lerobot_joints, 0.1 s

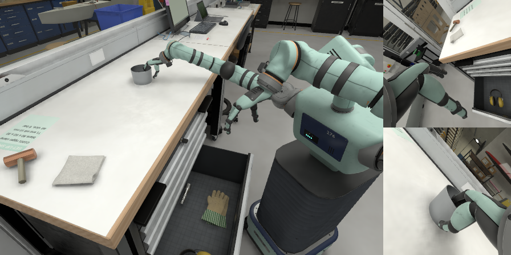R joints 65 90 -19 51 85 -72 35, 594 -717 827, 23 -14 -96, 77 -58 27, 26, tips 8 22 103, 17 61 105, 3 61 105. L joints 152 42 -90 84 132 -102 105, 528 -29 948, 0 0 -100, -100 0 0, 81, tips 13 10 103, 18 -89 104, 3 -90 105. Torso joints 122. Camera 862 331 1302, -35 -71 -62, -90 44 0
{"right_j1.pos": 64.8, "right_j2.pos": 90.1, "right_j3.pos": -18.6, "right_j4.pos": 51.2, "right_j5.pos": 85.0, "right_j6.pos": -72.2, "right_j7.pos": 35.3, "right_grip.pos": 33, "right_thumb_x.pos": 8.2, "right_thumb_y.pos": 22.1, "right_thumb_z.pos": 103.5, "right_index_x.pos": 17.3, "right_index_y.pos": 60.6, "right_index_z.pos": 105.0, "right_middle_x.pos": 3.1, "right_middle_y.pos": 61.5, "right_middle_z.pos": 105.2, "left_j1.pos": 151.8, "left_j2.pos": 42.0, "left_j3.pos": -90.3, "left_j4.pos": 83.7, "left_j5.pos": 132.3, "left_j6.pos": -101.7, "left_j7.pos": 104.6, "left_grip.pos": 100, "left_thumb_x.pos": 12.7, "left_thumb_y.pos": 10.3, "left_thumb_z.pos": 103.3, "left_index_x.pos": 17.8, "left_index_y.pos": -89.0, "left_index_z.pos": 104.3, "left_middle_x.pos": 3.4, "left_middle_y.pos": -89.5, "left_middle_z.pos": 105.2, "t1.pos": 122.3}

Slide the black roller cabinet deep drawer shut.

{"right_j1.pos": 64.8, "right_j2.pos": 90.7, "right_j3.pos": -18.4, "right_j4.pos": 52.2, "right_j5.pos": 84.6, "right_j6.pos": -72.0, "right_j7.pos": 35.8, "right_grip.pos": 32, "right_thumb_x.pos": 8.4, "right_thumb_y.pos": 22.0, "right_thumb_z.pos": 103.5, "right_index_x.pos": 17.2, "right_index_y.pos": 60.6, "right_index_z.pos": 105.0, "right_middle_x.pos": 3.8, "right_middle_y.pos": 62.0, "right_middle_z.pos": 105.4, "left_j1.pos": 151.8, "left_j2.pos": 42.0, "left_j3.pos": -90.3, "left_j4.pos": 83.7, "left_j5.pos": 132.3, "left_j6.pos": -101.7, "left_j7.pos": 104.6, "left_grip.pos": 100, "left_thumb_x.pos": 12.7, "left_thumb_y.pos": 10.3, "left_thumb_z.pos": 103.3, "left_index_x.pos": 17.8, "left_index_y.pos": -89.0, "left_index_z.pos": 104.3, "left_middle_x.pos": 3.4, "left_middle_y.pos": -89.5, "left_middle_z.pos": 105.2, "t1.pos": 122.3}
